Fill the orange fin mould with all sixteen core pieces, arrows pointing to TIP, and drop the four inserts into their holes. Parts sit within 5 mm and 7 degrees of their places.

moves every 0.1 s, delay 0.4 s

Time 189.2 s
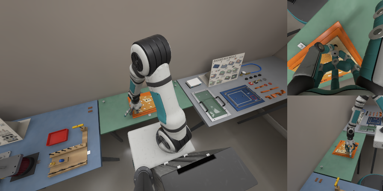C556 R479703345500600500470500595016t500483647i612463629m509513646r491513646l520507593e502545314

hold
R502499500
R503499500
hold
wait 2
R501502500498500498500
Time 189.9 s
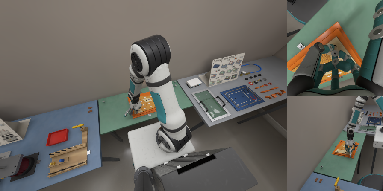C556 R479703344500600500470500595016t500483647i612463629m509513646r491513646l520507593e502545314

R500504500497500496500
R500505500
R501505499
R501506500
R501506500
R501503500
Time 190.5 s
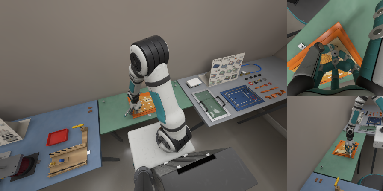C556 R479704345503600497470504595016t500483647i612463629m509513646r491513646l520507593e500547316

hold
hold
Rt500490500m504505500r496505500
Rt500492499
Rt500492498
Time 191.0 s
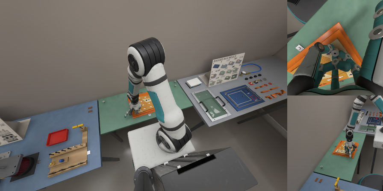C556 R479707345503600497470504595016t500483647i612463629m509513646r491513646l520507593e499549318

Rt500495499m504506500r496506500
Rt500499501m502503501r498503501
Rt500501501r499502500
hold
Rt500502500
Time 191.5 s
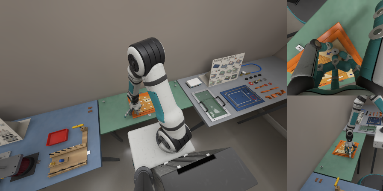C556 R479707345503600497470504595030t500475646i612463629m513517646r487517646l520507593e499549318

Rt500501500
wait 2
R501493499
R502486500
R508486504500499500500
R516490510500498500500
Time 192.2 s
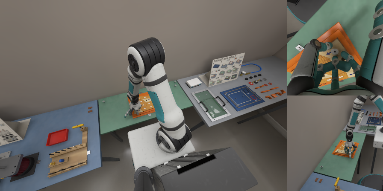C556 R479707345503600497470504595033t500476647i612463629m515520647r486520646l520507593e499549318

R528494519500496500500
R539496527500495501500
R546498532500494501500
R549499535501493500500
R550499536501493500500
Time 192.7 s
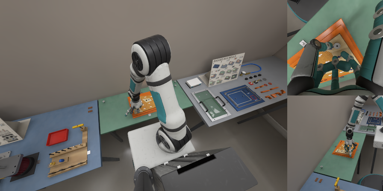C556 R483702347503600498468503595033t500476647i612463629m515520647r486520646l520507593e503546316

R550499535500493500500
R550499535501493500500
R550500536501493500500
R550500535501493500500
R550499536501493500500
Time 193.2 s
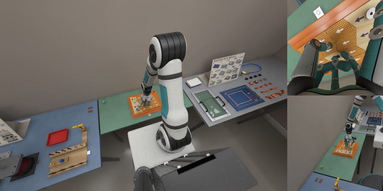C556 R509701366502600498457503590033t500476647i612463629m515520647r486520646l520507593e520547326

R550499536501493499500
R550500535501493499500
R549499535501493500500
R549499535501494500500
R549499535501494500500
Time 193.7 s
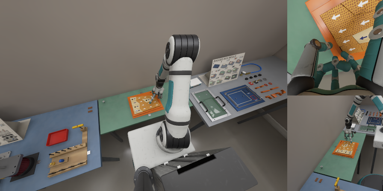C556 R533701384501600499446502584033t500476647i612463629m515520647r486520646l520507593e532552332

R549500535501493500500
R548500535501493500500
R547501534501494500500
R541503529501495500500
R533505523501495499500
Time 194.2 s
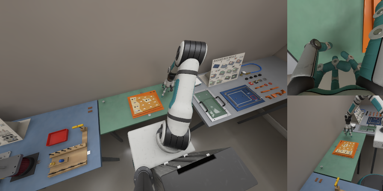C556 R560702404500600499436501577033t500476647i612463629m515520647r486520646l520507593e546561339

R522507515
R512507509500498500500
R505504503
hold
R499499499
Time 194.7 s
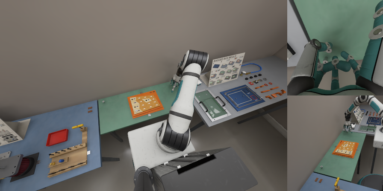C556 R583703421500600500427500569033t500476647i612463629m515520647r486520646l520507593e557576346

hold
R499500499
R499504500
R499509501
R499512501
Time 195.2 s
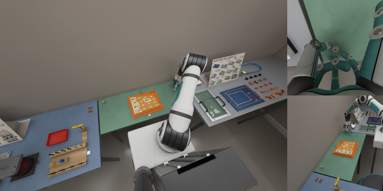C556 R587706423499600500426500567033t500476647i612463629m515520647r486520646l520507593e559580348

R500511500
R500506499
hold
hold
hold
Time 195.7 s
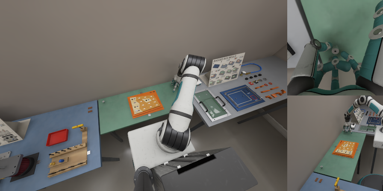C556 R587710424499600499426500567033t500476647i612463629m515520647r486520646l520507593e560584349

hold
R499499499
R498499499
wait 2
R500498499
hold
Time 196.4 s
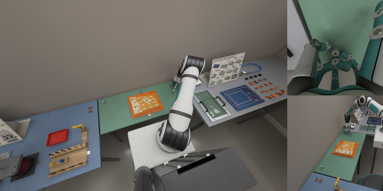C556 R587711424500600500426500567033t500476647i612463629m515520647r486520646l520507593e560585349

Rt500508500m496495500r504495500
hold
Rm496495500r504495500
Rm497496500r502496500
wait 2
Rt500502500m498498499r501499500
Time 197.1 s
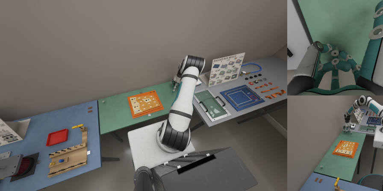C556 R586711424500600500426500567022t500482647i612463629m512516647r489516647l520507593e559584349

Rm498498498r502499500
Rt500503499m497497497r503498499
Rt500503499r504498499
Rt500504498r504498498
hold
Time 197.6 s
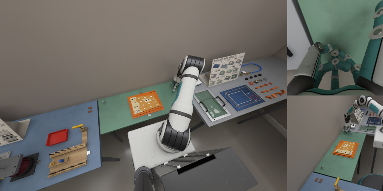C556 R586711424500600500426500567018t500483647i612463629m510513647r490514647l520507593e559584349

hold
R499493499
R498485498
R493476495
R485473489
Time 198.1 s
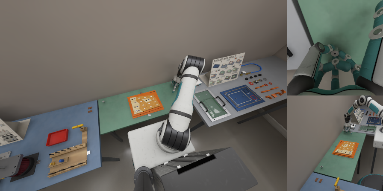C556 R586711424500600500426500567017t500484647i612463629m510513646r491514647l520507593e559584349

R472478482500499500500
R461487475500498500500
R453494470500498500500
R450497468500498500500
R449499467500497500500
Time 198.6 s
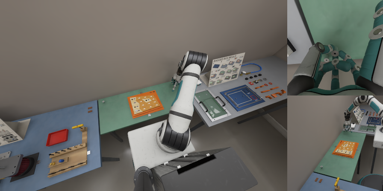C556 R582701421500600500426500567017t500484647i612463629m510513646r491514647l520507593e557576346

R449499467
R449499468500498500500
R449499468500497500500
R450499468499497501500
R450499468499498501500
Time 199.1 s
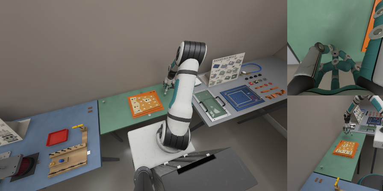C556 R556699405500600501423500564017t500484647i612464629m510513646r491514647l520507593e545561339

R450499468500498501500
R450499468500498501500
R450499468500498501500
R450499468500498500500
R450500468499497500500
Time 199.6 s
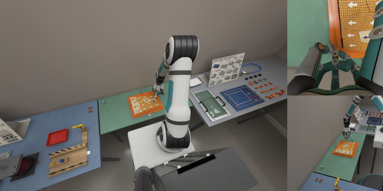C556 R525699386500600501420500560017t500484647i612464629m510514646r491514647l520507593e528551331

R450500469499497501500
R451500469500498501500
R453501469500498501500
R458503473500498501500
R466504478499498501500
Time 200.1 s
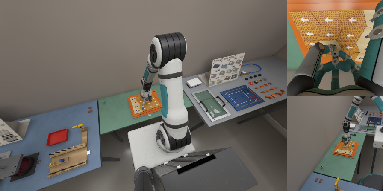C556 R500699371501600500418501557017t500484647i612463629m510513646r491514647l520507593e516547325

R478506486
R488506492
R495504496
hold
hold
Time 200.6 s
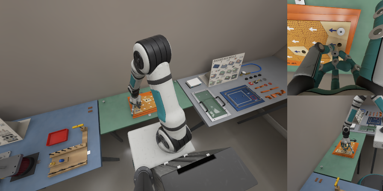C556 R478701357501600500416500554017t500484647i612464629m510513646r491514647l520507593e503547318

hold
hold
hold
R502499500
R503499500
hold
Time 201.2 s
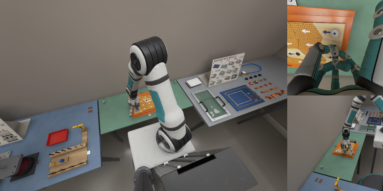C556 R475703355500600500416500554017t500484647i612463629m510513646r491514647l520507593e501548318

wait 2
R501502500501500498500
R500505500502500497500
R500505500
R501505499
R502506499
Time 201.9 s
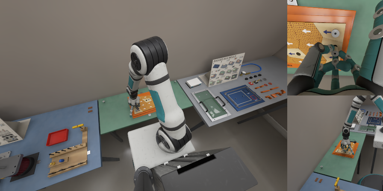C556 R476703355500600500416500554017t500484647i612463629m510513646r491514647l520507593e501548319

R501506500
R501503500
hold
hold
hold
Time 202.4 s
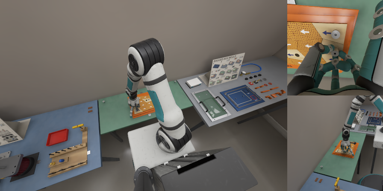C556 R476706355503600502416501554017t500484647i612463629m510513646r491514647l520507593e498551320

Rt500492499m504505500r496505500
hold
Rt500492498
Rt500494500m503504500r497504500
Rt500498501r498502500
Rt500500502
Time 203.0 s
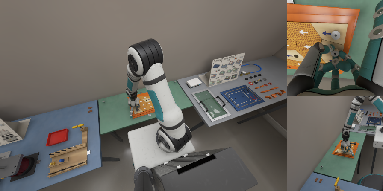C556 R476707356503600502416501554019t500483646i612463629m510514646r491514647l520507593e498551321

Rm500500501
Rt500501500
hold
hold
hold
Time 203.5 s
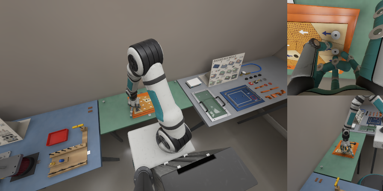C556 R476707356503600502416501554034t500474646i612463629m515520646r486520647l520507593e498551321

R501493500
R500487500
R493486501500501500500
R483489502500502500500
R467493505500504500500
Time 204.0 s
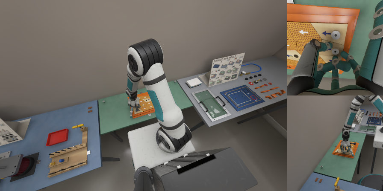C556 R476707356503600502416501554033t500475646i612463629m514519647r486520647l520507593e498551321

R454496508500506501500
R446498510499507501500
R442499511499507501500
R440499511500507501500
R440499510501508501500
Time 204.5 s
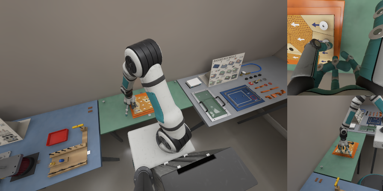C556 R464702358503600502418501558033t500475646i612463629m514519647r486520647l520507593e496550318

R440499510500508502500
R441499510500507502500
R441499511500507502500
R443501510500507501500
R451503508500506501500
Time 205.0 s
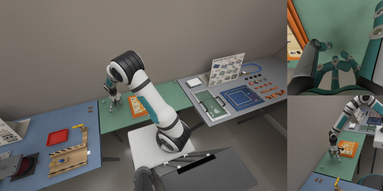C556 R429702364502600501428501570033t500475646i612463629m514519647r486520647l520507593e479563319

R460505507500505502500
R473506505501504502500
R485506503
R494503501
R499500500500500501500
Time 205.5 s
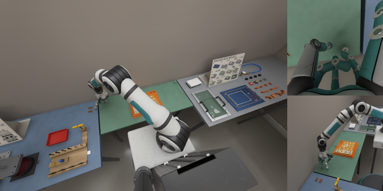C556 R402703369501600500437501577033t500475646i612463629m514519647r486520647l520507593e469578320

hold
hold
R501504501
R501510502
R502512501
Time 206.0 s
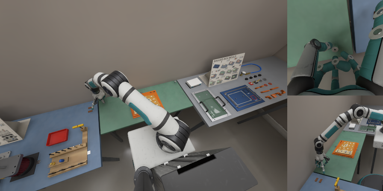C556 R395705370500600500439500579033t500475646i612463629m514519647r486520647l520507593e465586321

R502511500
R502506500
R501501500
hold
hold
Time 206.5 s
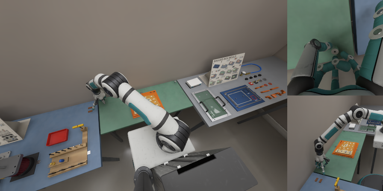C556 R395710371500600500439500579033t500475646i612463629m514519647r486520647l520507593e464589321

Rt500508500m496495500r503495500
hold
Rt500507500m496494500r504495500
Rr503496500
hold
Rm499499499
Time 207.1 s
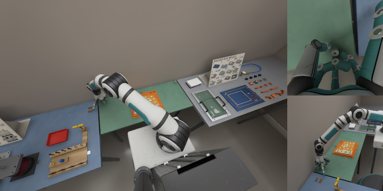C556 R395711371500600500439500579027t500479647i612463629m513518647r487518647l520507593e464590322

Rm498498498r501498499
Rt500502499m498498497r501498498
Rt500503499m497498497r502497497
hold
Rt500504499m497498499
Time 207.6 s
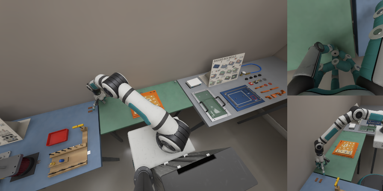C556 R395711371500600500439500579018t500483647i612463629m510514647r490514647l520507593e464590322

Rt500505498m497498500r503498499
R501498499
R501492499
R502485499
R509477500500501500500
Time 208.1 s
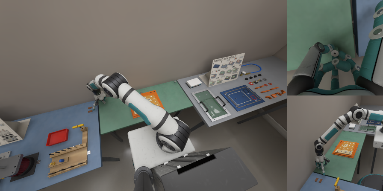C556 R395711371500600500439500579017t500484647i612463629m509513646r490513646l520507593e464590322

R517473501500503500500
R531478502500504500500
R543487503500506500500
R551494504500507499500
R555497504500507499500
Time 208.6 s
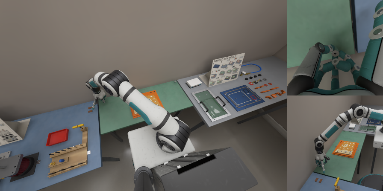C556 R399703371500600500440500580017t500485647i612463629m509514647r490514647l520507593e467582321

R556499504500508500500
R556499504500508500500
R556499504500508499500
R555499504500507499500
R555500504500507499500
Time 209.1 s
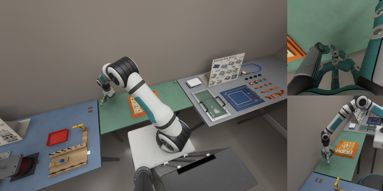C556 R425700373500600501451499587017t500485647i612463629m509514647r490514647l520507593e480566322

R554501504500507500500
R547503504500507500500
R537504503500506499500
R525506501500503499500
R516506501501502500500
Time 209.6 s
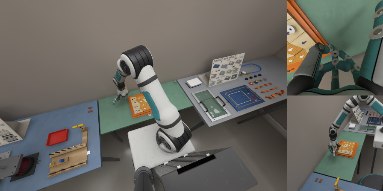C556 R452700376500600501463500593017t500485647i612463629m509514647r490514647l520507593e490559324

R508503500
R503500499500500499500
hold
hold
R502502500498500502500
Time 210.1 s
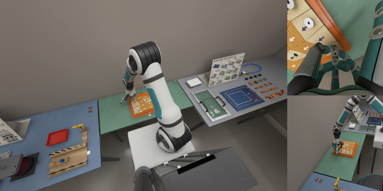C556 R467703377500600501470499595017t500485647i612463629m509514647r490514647l520507593e498556327

R502504501496500504500
R502505501
R501505500
R501505500
R501505500
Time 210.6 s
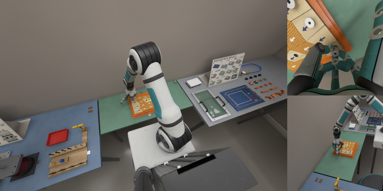C556 R467704377499600499470501595017t500485647i612463629m509514647r490514647l520507593e498557328

R501503500
hold
hold
Rt500490500m504505500r496505500
Rt500492499
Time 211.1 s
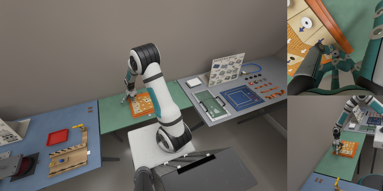C556 R467707377498600497470502595017t500485647i612463629m509514647r490514647l520507593e498560330

Rt500492498
Rt500495500m503504500r497504500
Rt500498501m502502500
Rt500500501r499501500
hold
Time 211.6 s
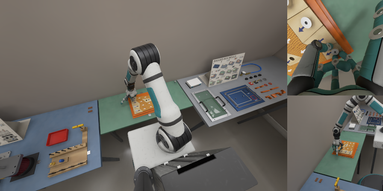C556 R467707377498600497470502595027t500477646i612463629m512517647r488517646l520507593e498560330

Rt500501500
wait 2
R501492500
R502486500
R509486503500497500500
R518490507501492500500
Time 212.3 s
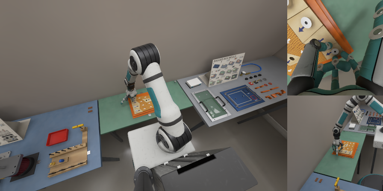C556 R467707377498600497470502595033t500475646i612463629m514520647r486520646l520507593e498560330

R531494514501485500500
R544496521501479499500
R552498525502475499500
R555499527502473499500
R556499527502473498500
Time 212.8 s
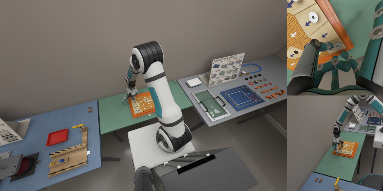C556 R471702379498600498464501593033t500475646i612463629m514520647r486520646l520507593e501556329

R557499527502472498500
R556499527502472498500
R556499527502473497500
R556499527502473497500
R556499527502472497500
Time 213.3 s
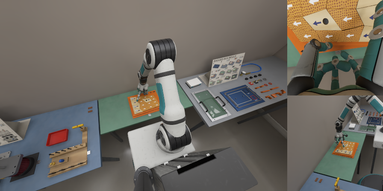C556 R501701394500600500423500564033t500475646i612463629m514520647r486520646l520507593e517557336

R556500527501472497500
R556499527501472496500
R556499527501473496500
R556499527501473496500
R555499527501472496500
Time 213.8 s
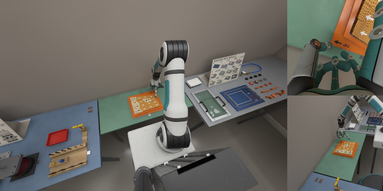C556 R528701408503600504402502522033t500475646i612463629m514520647r486520646l520507593e529561340

R555499527500472496500
R555500527500473496500
R553502526500474496500
R546503522501477496500
R537505517501482497500
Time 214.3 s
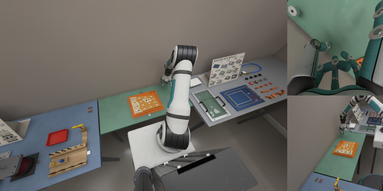C556 R559701423506600507405508470033t500475646i612463629m514520647r486520646l520507593e543569346

R525506511500487498500
R514507506500492498500
R506504503
hold
hold
